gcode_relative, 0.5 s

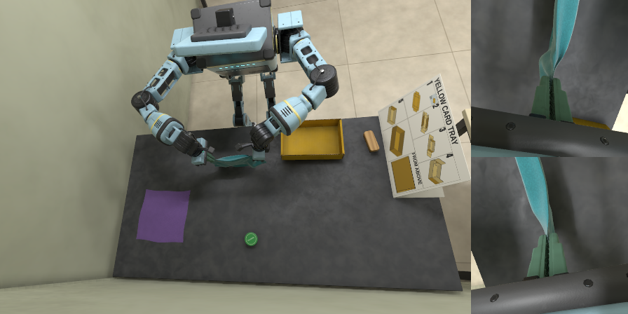R 582 -141 937, 0 26 -97, 100 0 0, 2. L 577 65 939, 1 -24 -97, -100 0 -1, 3. Base. Camera 1005 218 2036, -36 -20 -91, -2 98 -21

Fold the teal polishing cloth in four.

T1 G91 G1 X35.9 Y-0.1 Z-15.3 A-0.4 B-2.3 C0.1 S2.7
T2 G91 G1 X35.3 Y0.7 Z-15.9 A-0.3 B-2.4 C0.0 S2.5
